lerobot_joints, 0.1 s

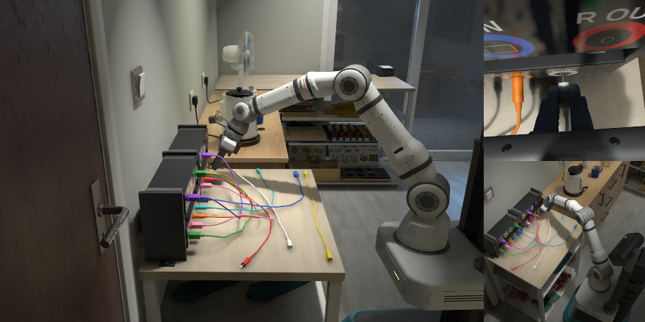R joints 27 33 82 18 39 -36, 706 -275 59, 49 -3 -87, -5 -100 0, 11. Torso joints 275. Base. Camera 637 1154 624, -2 -93 -36, -100 2 -1
{"j1.pos": 26.6, "j2.pos": 33.2, "j3.pos": 82.4, "j4.pos": 18.4, "j5.pos": 38.5, "j6.pos": -35.8, "grip.pos": 10, "t1.pos": 274.6, "forward.pos": 0.0, "left.pos": 0.0, "turn_left.pos": 0.0}

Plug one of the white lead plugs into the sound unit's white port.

{"j1.pos": 26.4, "j2.pos": 34.1, "j3.pos": 80.9, "j4.pos": 18.0, "j5.pos": 39.0, "j6.pos": -35.2, "grip.pos": 0, "t1.pos": 274.6, "forward.pos": 0.0, "left.pos": 0.0, "turn_left.pos": 0.0}
